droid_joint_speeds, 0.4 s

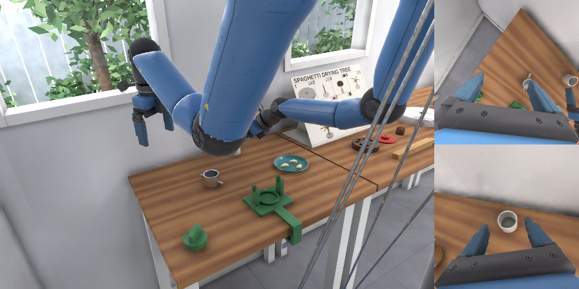R joints 3 3 80 19 -37 155, 612 -199 79, 74 16 -66, 21 -98 0, 76. L joints -5 22 95 1 -111 -158, 573 171 231, 10 -2 -99, 28 -96 5, 94. Torso joints 768. Camera -106 493 532, 71 -56 -43, -65 -76 -7

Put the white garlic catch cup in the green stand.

[-0.02, 0.10, -0.21, 0.03, 0.11, -0.04, 0.19, 0.00, 0.00, -0.01, 0.00, 0.00, 0.00, 0.00, 0.000]
